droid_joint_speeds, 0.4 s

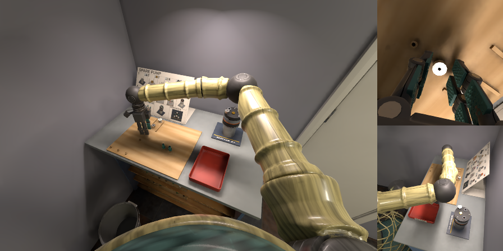R joints 94 16 78 86 -85 -80 -4, 779 93 929, 0 -1 -100, 96 -29 0, 35. Torso joints 668. Base. Head -13 43. Camera 131 -19 1522, 71 -17 -68, -23 -97 0

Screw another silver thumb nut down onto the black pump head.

[-0.01, -0.01, -0.02, -0.01, 0.00, 0.02, -0.04, 0.69, -0.001, 0.000, 0.000, 0.000, 0.00, 0.00]
